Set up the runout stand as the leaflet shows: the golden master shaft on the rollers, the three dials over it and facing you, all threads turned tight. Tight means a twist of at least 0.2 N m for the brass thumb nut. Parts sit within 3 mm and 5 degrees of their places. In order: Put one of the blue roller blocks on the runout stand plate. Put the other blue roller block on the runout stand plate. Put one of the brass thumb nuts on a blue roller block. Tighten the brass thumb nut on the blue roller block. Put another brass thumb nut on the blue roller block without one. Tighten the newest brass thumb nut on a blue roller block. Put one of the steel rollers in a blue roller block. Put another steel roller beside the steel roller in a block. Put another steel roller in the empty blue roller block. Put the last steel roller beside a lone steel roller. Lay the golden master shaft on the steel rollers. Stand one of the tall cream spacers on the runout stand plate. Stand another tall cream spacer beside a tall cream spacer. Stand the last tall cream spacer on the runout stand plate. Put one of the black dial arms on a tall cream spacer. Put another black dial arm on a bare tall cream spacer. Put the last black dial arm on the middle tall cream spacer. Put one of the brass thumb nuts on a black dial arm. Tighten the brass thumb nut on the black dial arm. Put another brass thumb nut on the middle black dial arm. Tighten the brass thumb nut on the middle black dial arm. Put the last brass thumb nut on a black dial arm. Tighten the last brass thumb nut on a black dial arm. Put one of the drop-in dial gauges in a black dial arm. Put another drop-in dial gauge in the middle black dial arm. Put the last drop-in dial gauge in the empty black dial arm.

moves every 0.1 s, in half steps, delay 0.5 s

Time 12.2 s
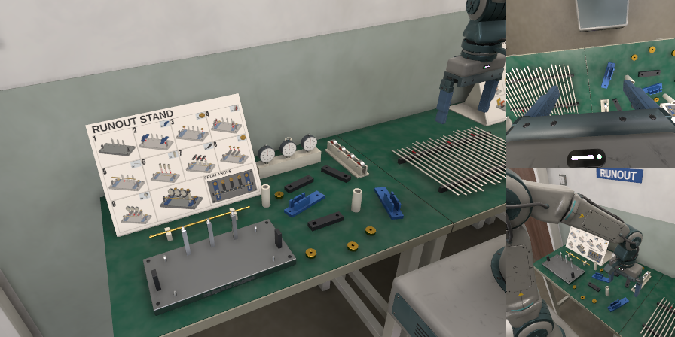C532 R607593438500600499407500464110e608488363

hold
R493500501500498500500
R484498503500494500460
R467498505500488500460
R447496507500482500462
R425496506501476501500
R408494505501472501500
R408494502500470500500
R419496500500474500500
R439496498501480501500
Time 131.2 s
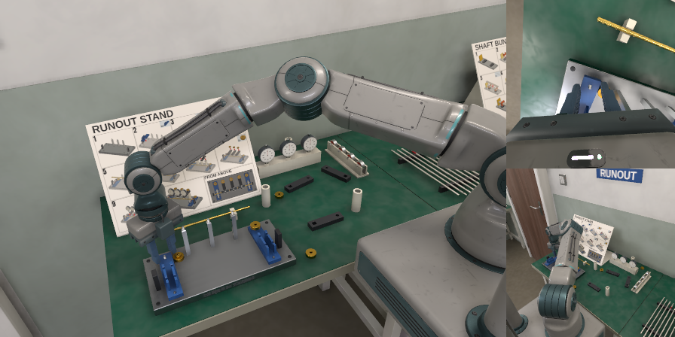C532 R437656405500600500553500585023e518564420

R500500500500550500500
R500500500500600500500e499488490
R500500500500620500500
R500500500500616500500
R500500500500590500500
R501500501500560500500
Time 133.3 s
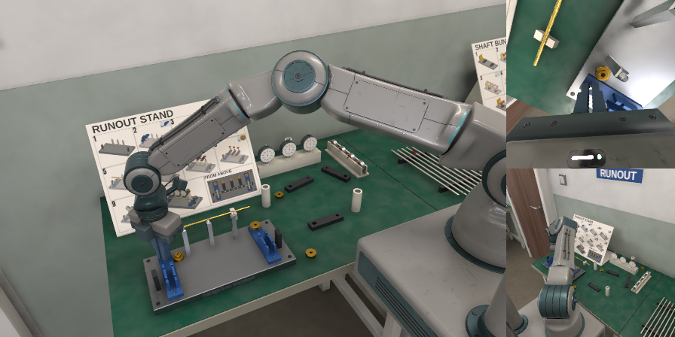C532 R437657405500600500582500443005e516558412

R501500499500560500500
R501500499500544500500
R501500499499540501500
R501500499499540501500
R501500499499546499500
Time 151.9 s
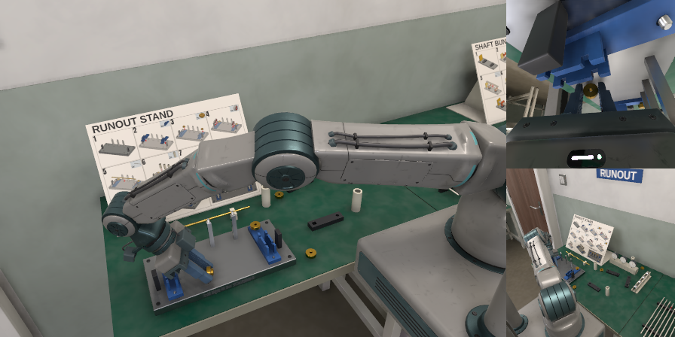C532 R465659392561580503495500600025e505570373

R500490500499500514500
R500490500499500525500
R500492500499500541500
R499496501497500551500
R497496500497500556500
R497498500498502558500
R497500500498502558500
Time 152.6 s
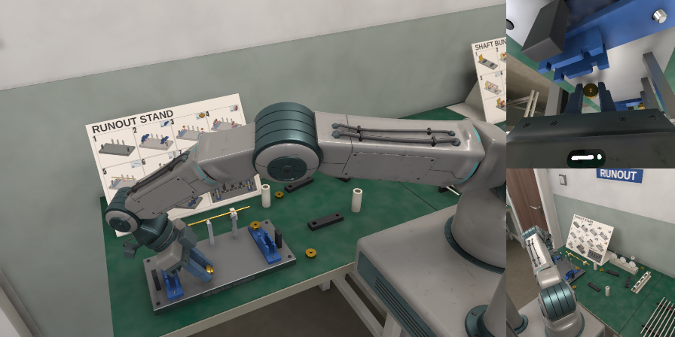C532 R465657392553585502495500600025e506561371

R497500503497500556500
R496500504497500556500
R497500503497500556500
R498498504498500552500
R501496507500502548500e539502655
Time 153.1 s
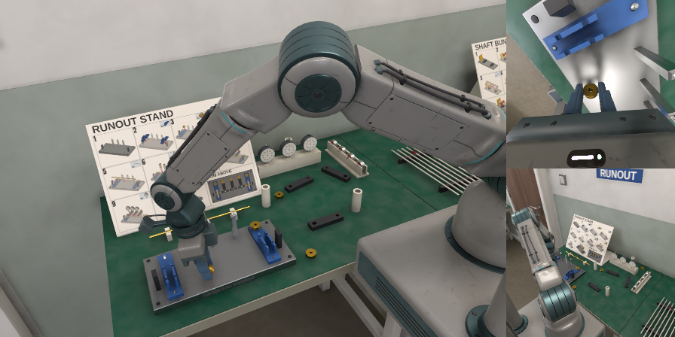C532 R464657392505600500495500600025e518533371

R500496506499500549500
R496494501497500554500e535556659
R494494502497500554500
R497498500496500549500
R499502499496500538500
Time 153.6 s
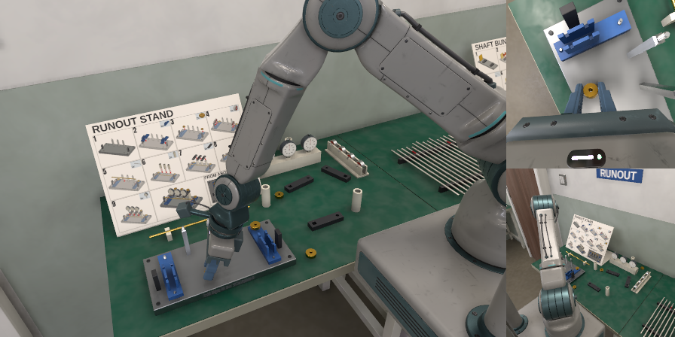C532 R464657393458591499495499600025e528524399

R499504499497500524500
hold
R500504500
hold
hold
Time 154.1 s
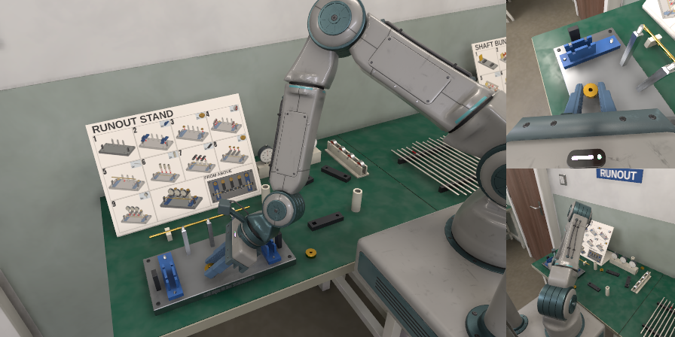C532 R464656392424564497496500600025e534541430

hold
R500502500
R500504500
R500506500
R500506500
R500506500
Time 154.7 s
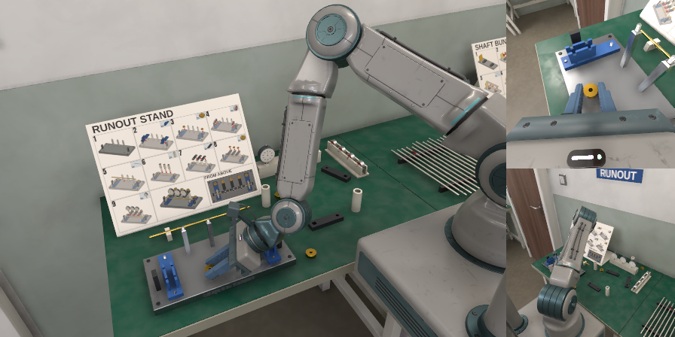C532 R463656392421561496496500600025e534544432

R500508500
R503508500
R500500500
hold
hold
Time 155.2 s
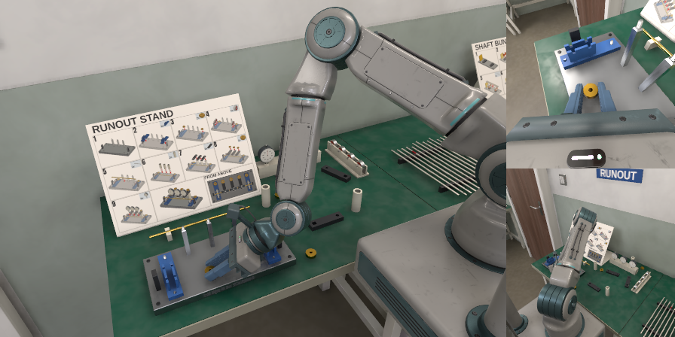C532 R463657392421561496496500600025e534545432

hold
hold
hold
R503500500500500500511
hold
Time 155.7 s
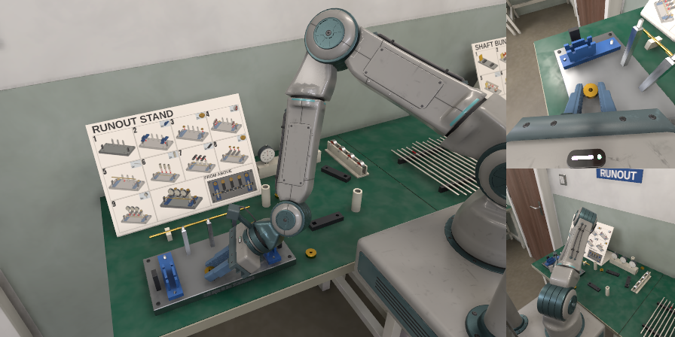C532 R463658392421561496496500600025e534546432

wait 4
R500494500
R500484500500498500500
R500470500500496500500
R500456497501492499505
R500454494502478493500
R500460492503460489500
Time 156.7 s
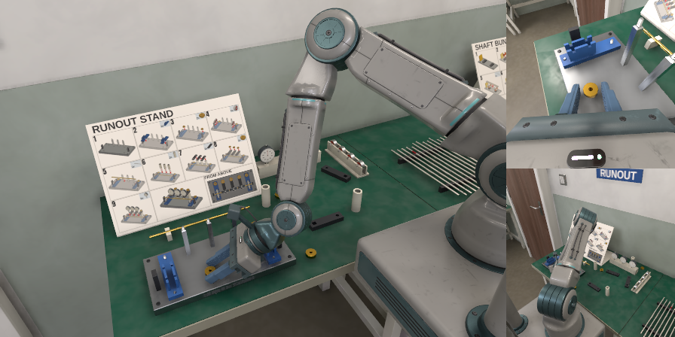C532 R464658392421561496496500600036e534545432

R502476490508438482500
R505492488511420477500
R508504491516410475500
R511506498520408477500
R513506499522406480500e498578542
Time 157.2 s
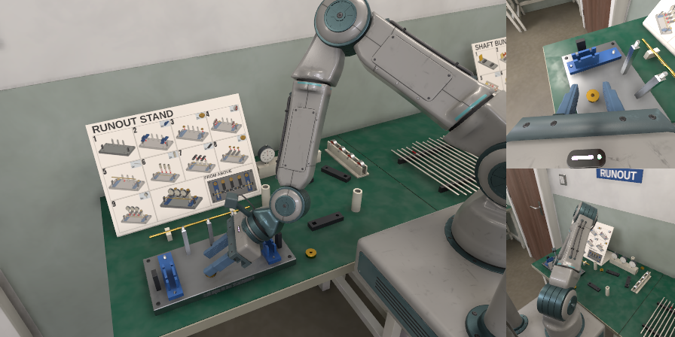C532 R463648391424564488483499599041e542535433

R510506499524406484500e472568514
R508506500528408489500e452552489
R508506500529408493500
R505506503528406499500
R502506506528406504500
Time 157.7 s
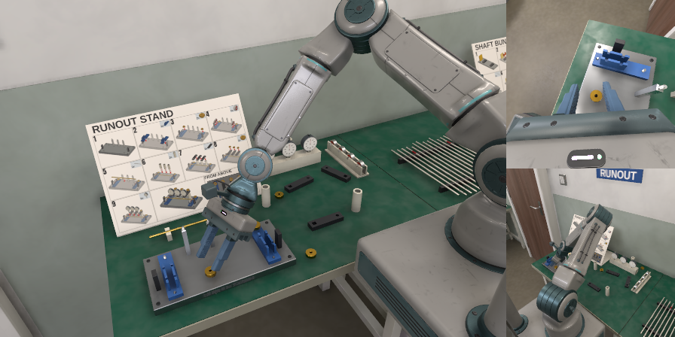C532 R465647389463580453420497560041e549546446

R500506506529408509500
R500504506528408513500e467494463
R495502507524408518500
R494504508520410522500
R493502507516416521500e499490493
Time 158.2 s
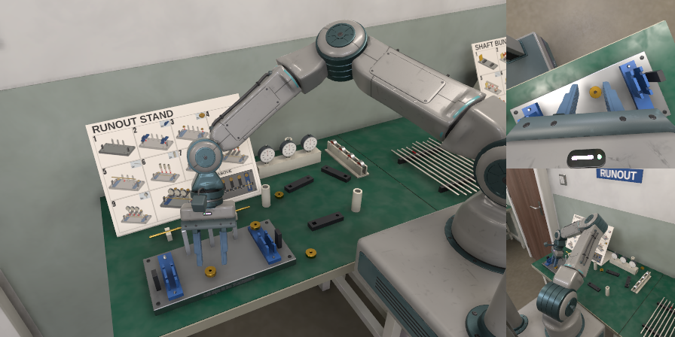C532 R467649390506593464403497477041e536554439

R493502504512428519500e504494502
R494502502508448515500e505496503
R496500501505468509500
R499500499501486504500
hold
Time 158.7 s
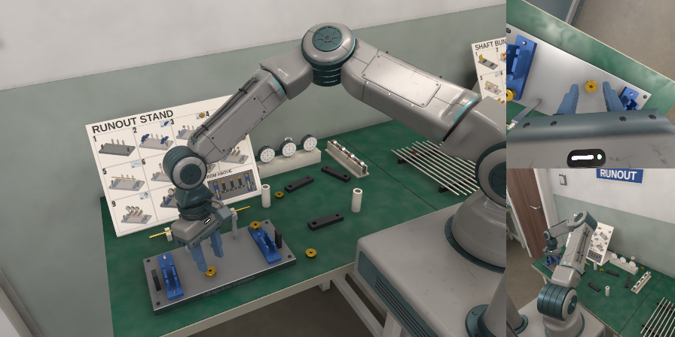C532 R466650392510599491447498415041e531552433

R500500500500500500500
hold
R500502500
R501508501
R501518501
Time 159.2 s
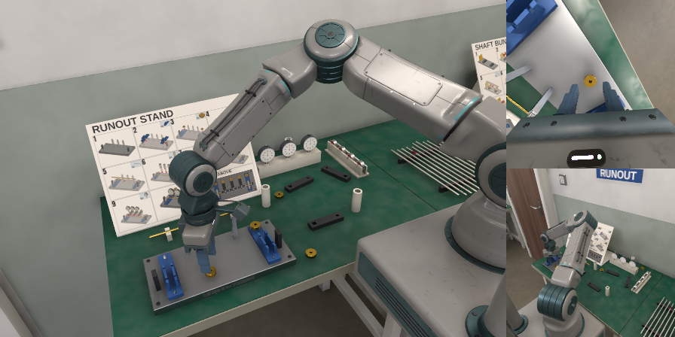C532 R465650392500600500487500401041e532551433

R499532501
R499540501
R500534503
R500522500501500501500
hold
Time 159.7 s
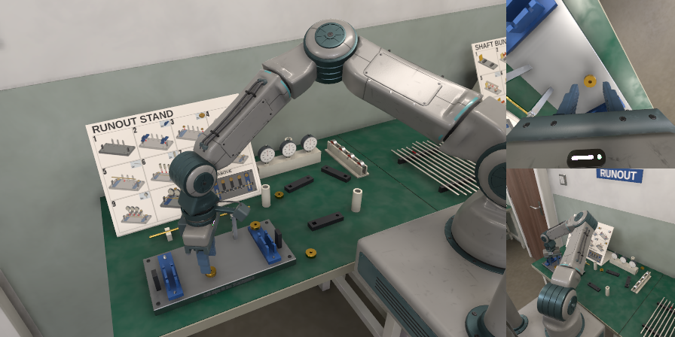C532 R465651392500600500487500401041e532551433

hold
hold
R501500501500502500460
hold
hold
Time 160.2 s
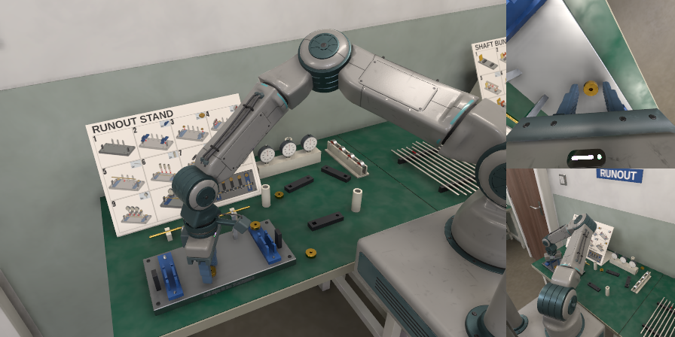C532 R464659393500600500487500401041e529555433

hold
hold
hold
R500492500
R500484500500498500500
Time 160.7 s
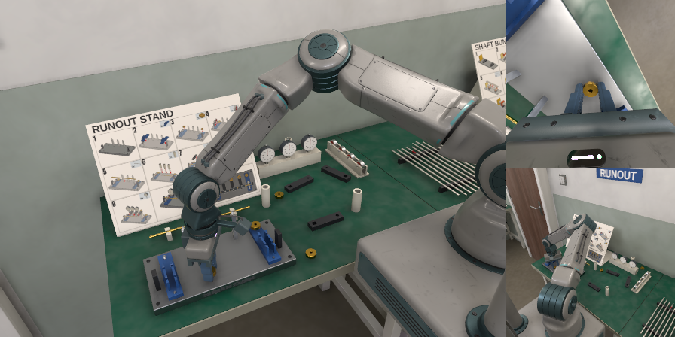C532 R464659393500600500486500401025e529555433

R499466501500496500500e507490505
R499448501500490500500
R491434502500474500500
R486426505500456500500
R478430509499434499500e508494506
R474438513499418499500e504506507
R469450514500410500500e497512503
R468460512501408501500e492514500
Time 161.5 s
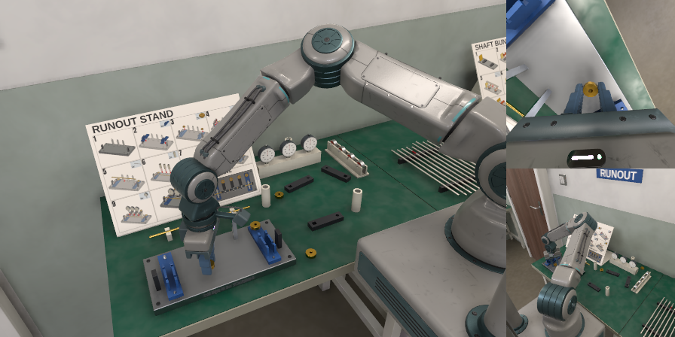C532 R464651393499600500492500400025e532550433

R468470512501406499500e489518497
R468480512501404499500e485524495
R468492512500404500500e483532496
R468500515501406501500e485530495
R468510515501406501500e482532492
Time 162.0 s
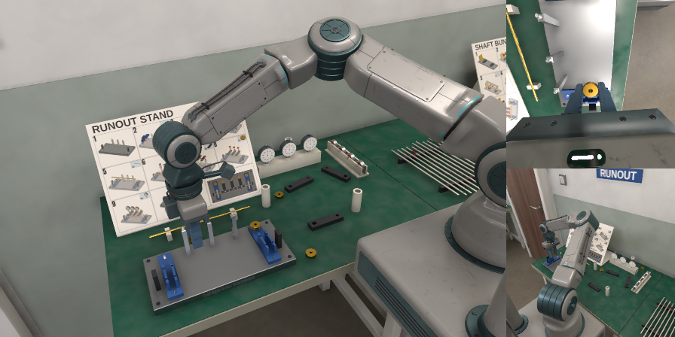C532 R458635396500600499550500414025e533550435

R468518512500406500500e481536490
R468528512500406500500e479540489
R469540514500406500500e481542488
R468550512501408501500e480548486
R471556512500414503500
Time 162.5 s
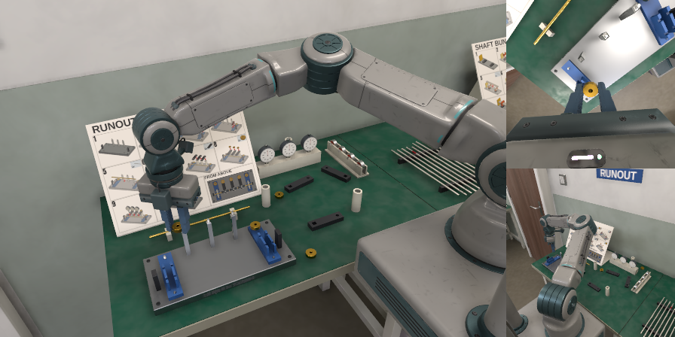C532 R449631399500600500599500483025e529557433

R477556510499430501500
R483552507500448500500
R490540504501468501500
R496526501501486501500
R500510503
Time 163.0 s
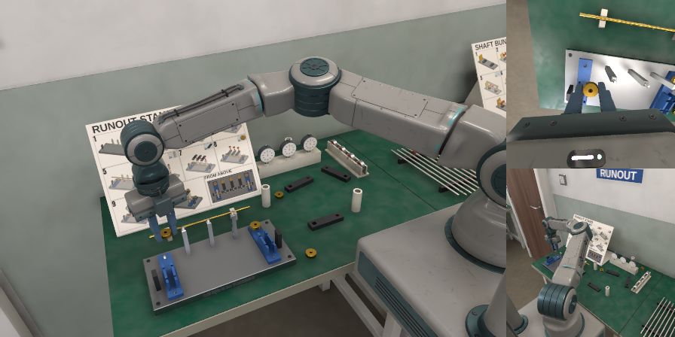C532 R440641403500600500571500570025e522571429

hold
R500500500500500500500
hold
hold
R501502499
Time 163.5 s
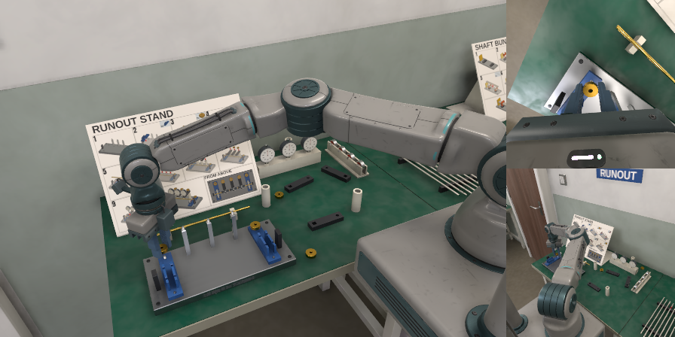C532 R436652404500600500544500590025e520577427

R501506501
R501510501
R501510501
R500510500
R500508500
R500508500
R500508500
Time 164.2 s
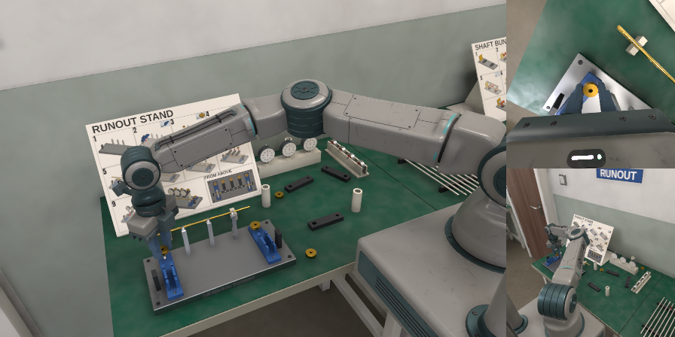C532 R437654404500600500544500590025e520577427

R500506500
R500500500
hold
hold
hold
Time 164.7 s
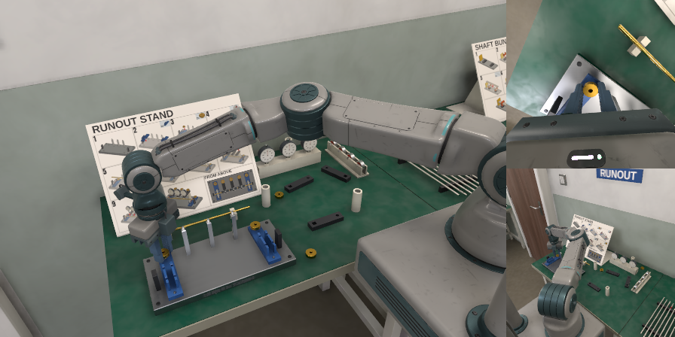C532 R437656404500600500544500590025e520578427

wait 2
R500500500500550500500
R500500500500600500500
R500500500500620500500e497494497
R500500500500620500500
R500500500500622500500e501492499
R500500500500622500500
R500500500500620500500e499488496
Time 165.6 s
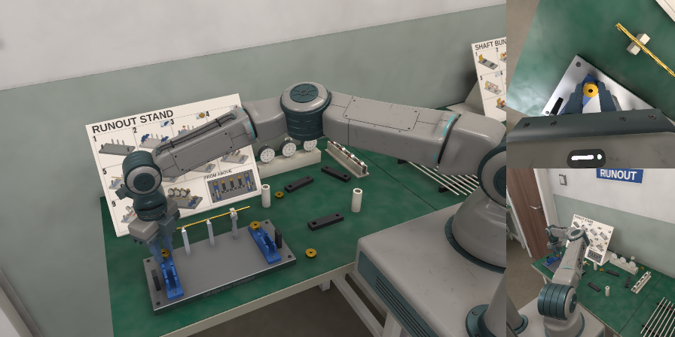C532 R437656404500600500564500577025e520577426

R500500500500620500500
R500500500500622500500e500492497
R500500500500622500500
R500500500500620500500
R500500500500620500500e498488494
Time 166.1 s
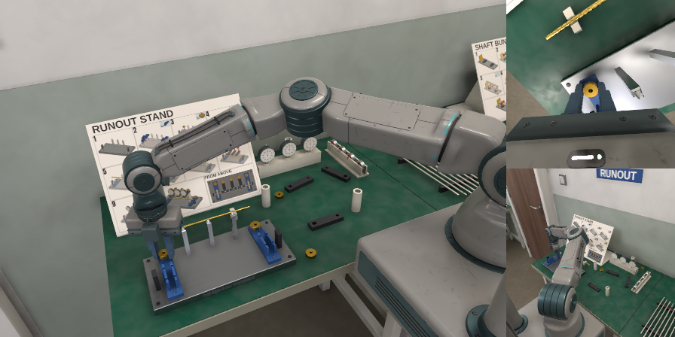C532 R437656404500600500597500475025e519575426

R500500500500622500500
R500498500500622500500e498490494
R500498500500620500500
R499498499500620500500
R499498499500622500500e498488491
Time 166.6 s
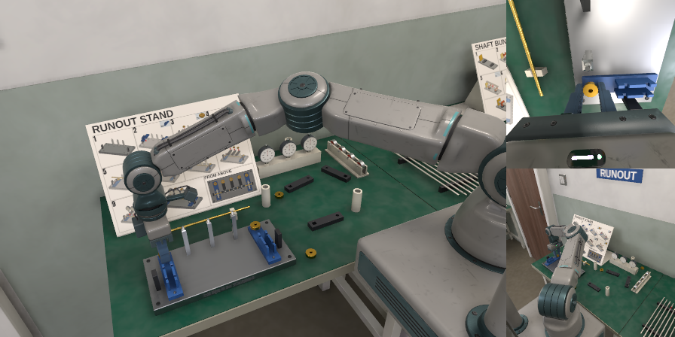C532 R437656404500600500520500402025e519572424

R499498499500622500500
R499498499500622500500
R499498499501622501500e498482489
R499498499501620501500
R499498499499620501500
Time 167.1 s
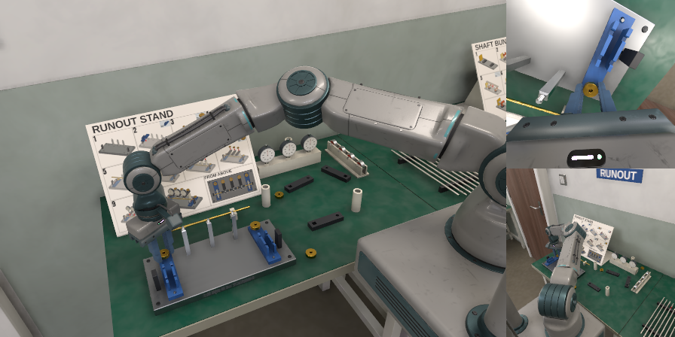C532 R437656405500600500421500439025e518568422

R499498499499622501500e496484487
R499498499500614500500
R499496499501572501500
R499494499
hold
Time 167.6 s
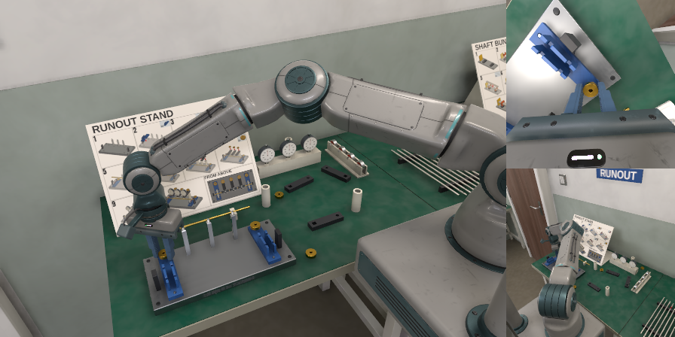C532 R437656405501600500411500545025e517564418

hold
R500498500500500500500
hold
hold
hold
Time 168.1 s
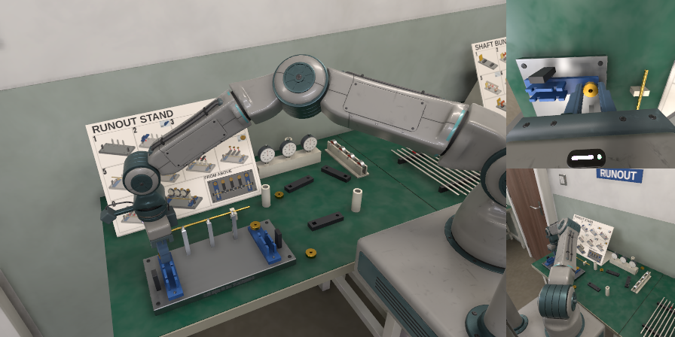C532 R437656405501600500458500591025e517561416

R500500500
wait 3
R500500500500500500510
R500500500500500500509
hold
hold
R500498500500488500500
R500496500500444500500
R500496500500402500500
R500498500500384500500e506518519
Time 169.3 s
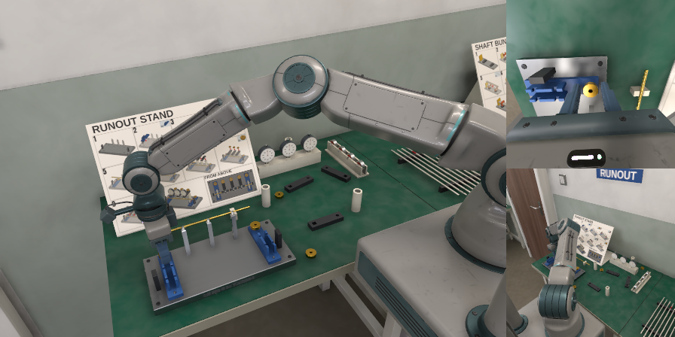C532 R437656405501600500458500591034e516562416

R500500500500380500500
R500500500500378500500
R499500499500378500500e502518511
R500500500500380500500
R501502501500380500500
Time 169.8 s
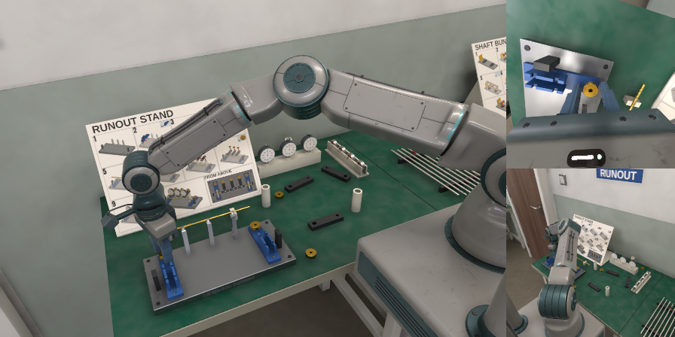C532 R437656404501600500427500568034e517562417

R503500500500378500500e506514513
R501500499500378500500
R501500501501380499500e502518509
R499500501501380499500
R500500500500378500500
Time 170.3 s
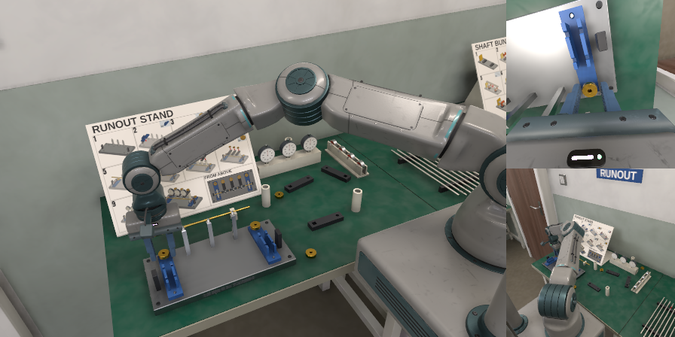C532 R436656404500600500407500464034e518567421

R501500499500378500500e501514507
R503500500500380500500
R500502500500380500500
R500502500500378500500e502514506
R500500500500378500500
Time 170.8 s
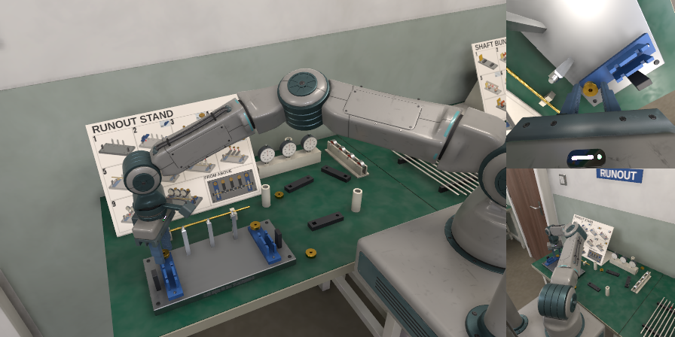C532 R437656405500600500492500400034e519571424

R501500501500380500500e502514506
R500500500501380501500
R500500500500378500500e504512504
R500498500500378500500
R500502500500378500500
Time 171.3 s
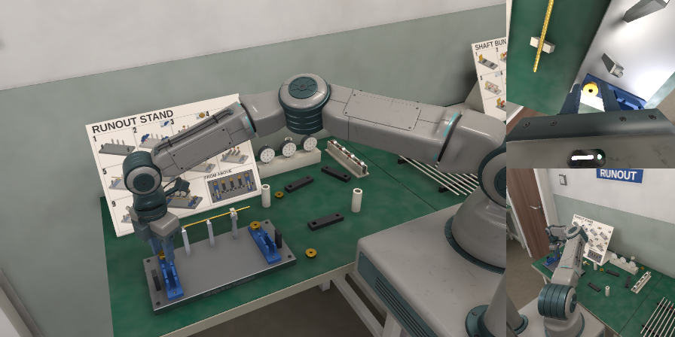C532 R437656404500600500592500460034e519575426

R500500500501390501466e501510504
R501500499500434500500
R501500499500478500500
hold
R501500499500500500500
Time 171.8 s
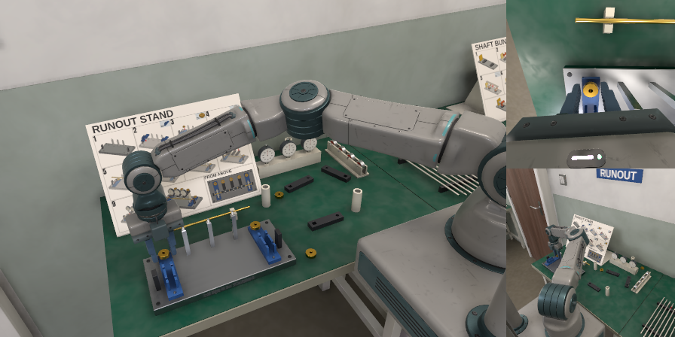C532 R437656404500600500576500565034e520577426

hold
hold
R500500500500550500500
R500500500500600500500e500492497
R500500500500620500500
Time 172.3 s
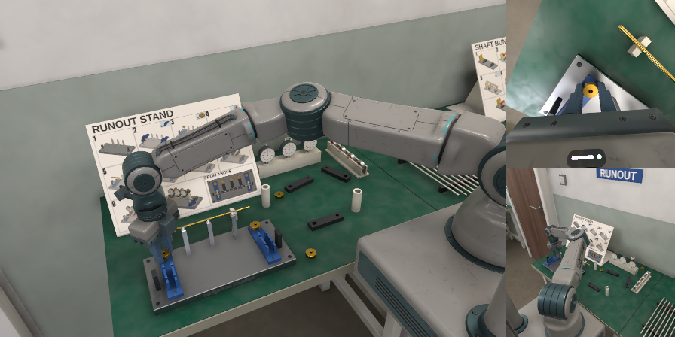C532 R436656404500600500543500590025e520579427

R501500499500622500500e497494497
R500500500500622500500
R500500500500620500500
R500500500500620500500e500492497
R499500499499622501500
R499500499500622500500
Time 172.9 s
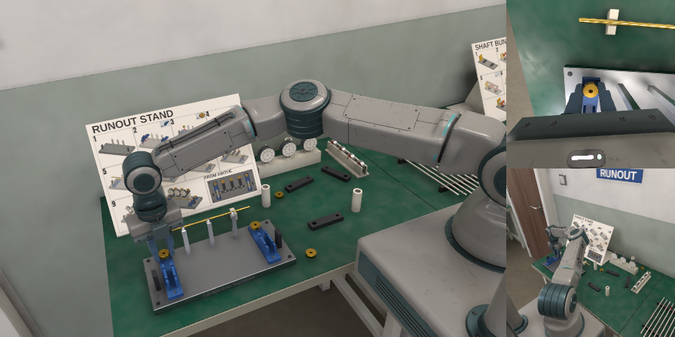C532 R437656405500600500591500541025e520577426

R499500499500622500500e496488493
R499500499501622501500
R499500499500622503500e499490499
R499500499499620501500
R499500499500620500500
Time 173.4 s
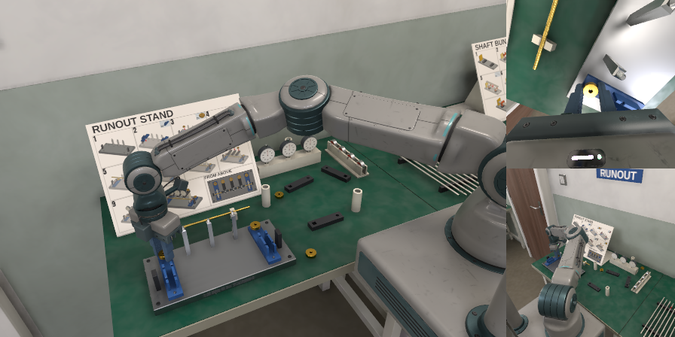C532 R437656405501600500569500428025e519574425

R499500499500622500500e498488491
R497500500499622501500
R497500500499622501500
R497500500500622500500e499486490
R497500500501620501500
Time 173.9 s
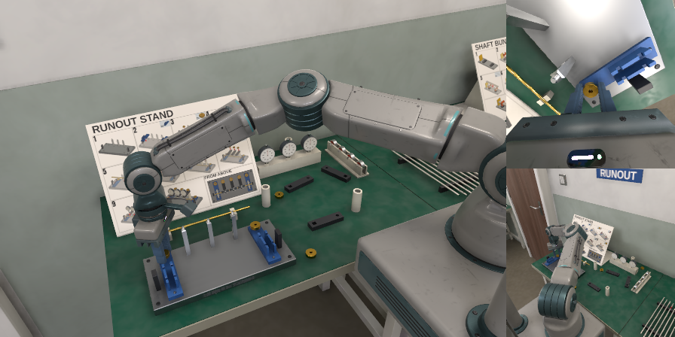C532 R437656404500600500465500406025e518570423

R497500500500620503500e498484491
R499500499499622501500
R499500499499622501500e497482487
R499500499500622500500e495486486
R499500499500616500500
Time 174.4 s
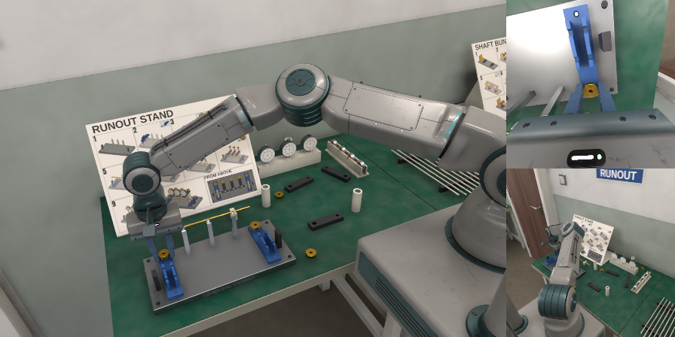C532 R437657404501600500402501481025e518567421

R500500497500588500500
R500500497500558500500e487462453
R499500496500544500500e480450421
R499500496500540500500e480456411
R499500496500540500500e482470414
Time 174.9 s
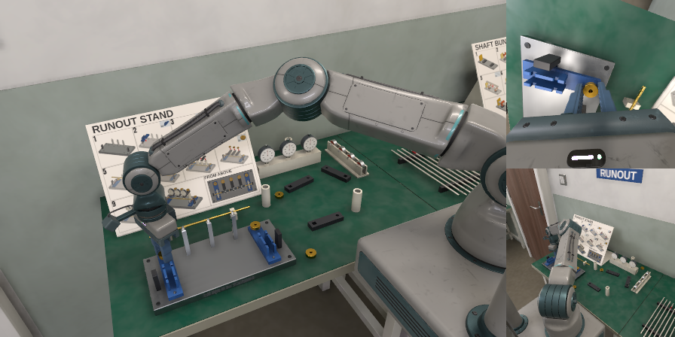C532 R437657405501600500448500586025e516562417

R497498497501536501510e482482420
R497498497501522501509
hold
hold
R501500501500488500500
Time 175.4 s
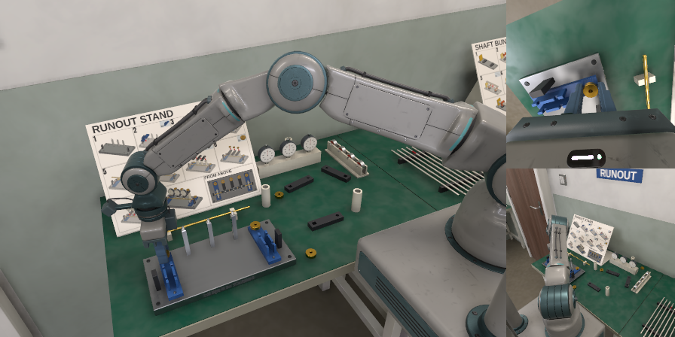C532 R437657405501600499492501600025e512553399

R501500499500444500500
R501500501501402499500
R501500501501382499500
R500500500500380500500
R500500500500378500500
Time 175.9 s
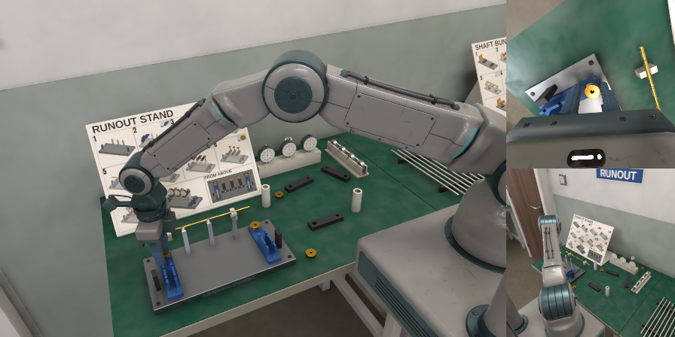C532 R436657404500600500499500600034e511551394

R501500501500378500500
R501500501500380500500
R500500500500380500500e508510530
R500500500501380501500
R501500501501380501500
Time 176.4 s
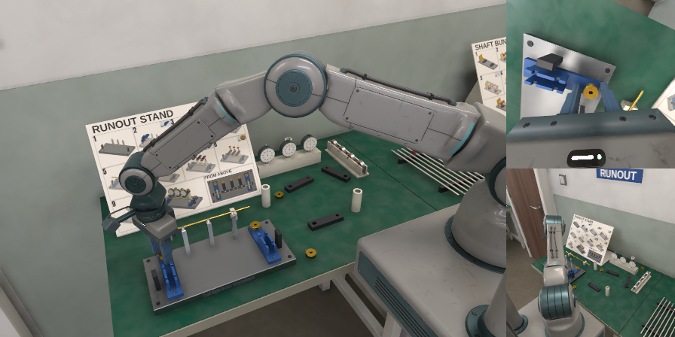C532 R436657404500600500414500551034e512553400

R503500500501378499500
R501500501501378499500e506518527
R500500500500380500500
R501500501500380500500
R500498500500378500500
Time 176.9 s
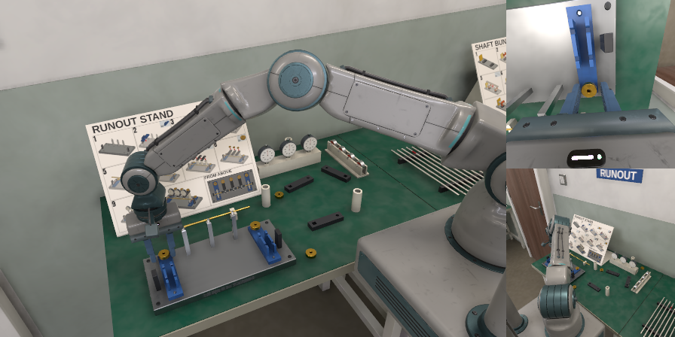C532 R436657404500600500417500444034e514555407

R501500499501378499500
R500502500501380499500e506520519
R501500499500380500500
R501500501500380500500
R501500501500378500500
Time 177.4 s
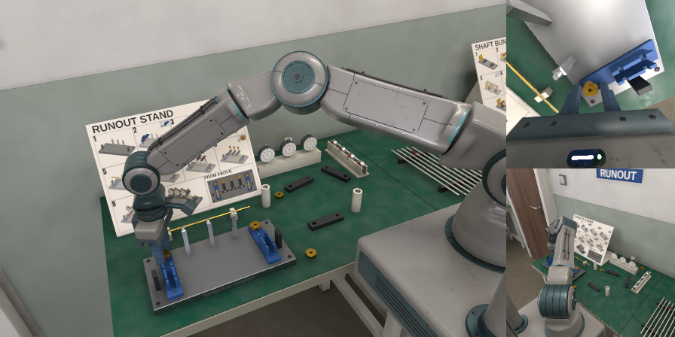C532 R437656404500600500515500401034e516559414

R500500500500378500500
R500500500500380500500e505522517
R500500500501380501500
R501500501501378501500
R500500500500378500500
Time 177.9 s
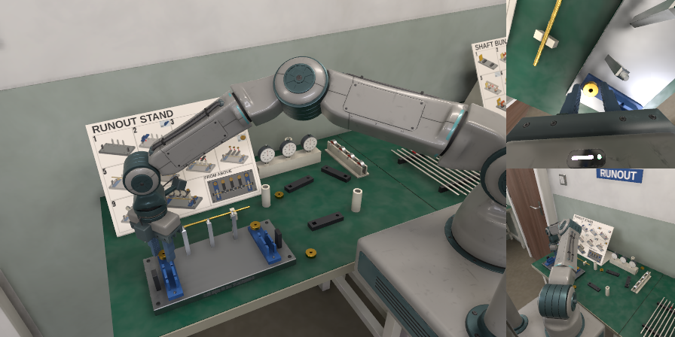C532 R437657404500600500592500460034e517563418

R500500500500390500466
R500500500500434500500
hold
hold
R501500499500500500500
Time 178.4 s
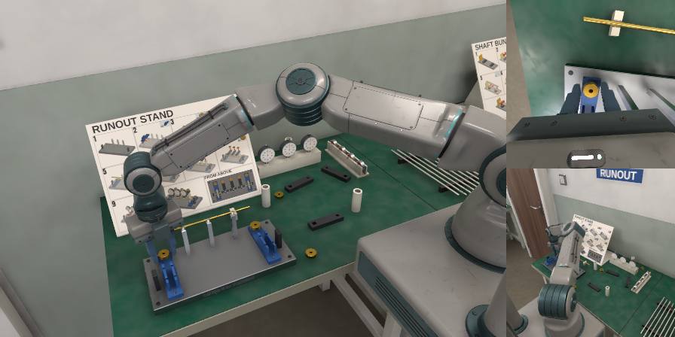C532 R437657404500600500568500573034e518568422

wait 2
R501500499500550500500e499500499
R501500499500600500500
R501500499500620500500
R500500497500620500500
R500500497500620500500e498490491
